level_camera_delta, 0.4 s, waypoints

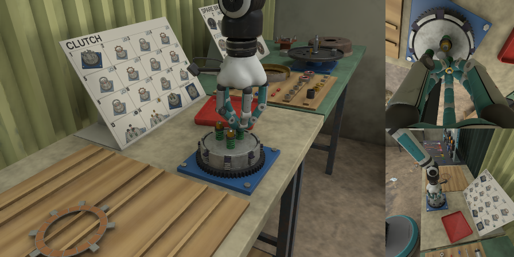R 87 300 609, 0 100 0, 90 0 43, 10, tips 0 -14 146, 12 -1 146, 5 11 146, -8 9 146, -12 -7 147. Camera 398, -3 45 89, 100 6 0

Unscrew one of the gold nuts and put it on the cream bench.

R501500500500412500490t500509495i484498492m495487492r511491492l513511491
